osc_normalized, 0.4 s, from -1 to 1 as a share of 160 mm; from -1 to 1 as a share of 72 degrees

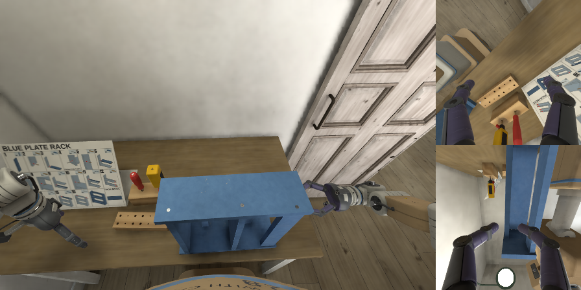R 333 -282 218, -2 100 0, -100 -2 0, 34, tips 0 -26 146, 0 25 146. L 271 426 207, -1 1 -100, 63 78 1, 126, tips 0 72 146, 0 -71 147. Base. Camera 93 -2 760, 66 -2 -75, -4 -100 0

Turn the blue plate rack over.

[-0.004, -0.002, -0.040, 0.000, 0.000, 0.000, 0.45, 0.000, 0.000, 0.000, 0.000, 0.000, 0.000, 0.003, 0.000, -0.046, 0.000, 0.000, 0.000, -1.00, 0.000, 0.000, 0.000, 0.000, 0.000, 0.000, 0.000, 0.000, 0.000]
